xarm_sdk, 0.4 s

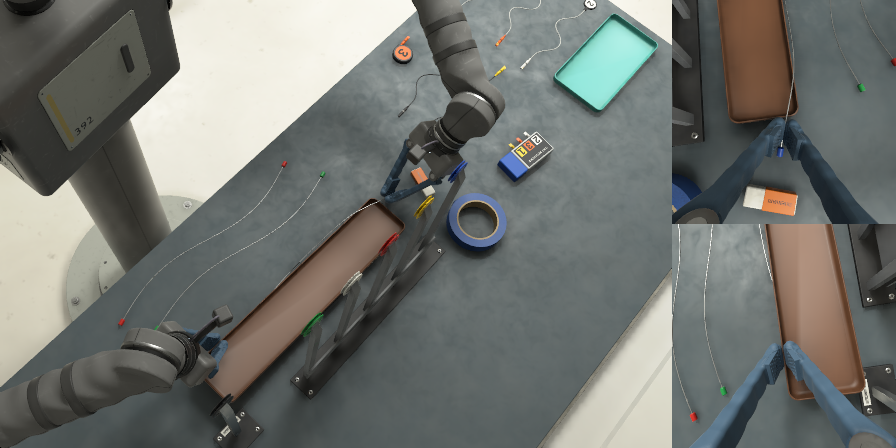R 415 -152 59, 4 39 -92, 100 -10 0, 2. L 483 283 29, -21 -51 -84, -92 38 0, 0. Camera 667 -299 1284, -17 34 -92, 80 60 8
right.set_servo_cartesian([414.7, -151.9, 59.3, 179.9, -23.2, 84.5])
right.set_gripper_position(11)
left.set_servo_cartesian([482.9, 282.5, 29.0, -179.9, -33.3, -112.4])
left.set_gripper_position(0)

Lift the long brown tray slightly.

right.set_servo_cartesian([414.6, -152.0, 59.6, 179.9, -23.4, 84.6])
right.set_gripper_position(0)
left.set_servo_cartesian([483.9, 284.4, 27.2, -179.8, -33.1, -112.4])
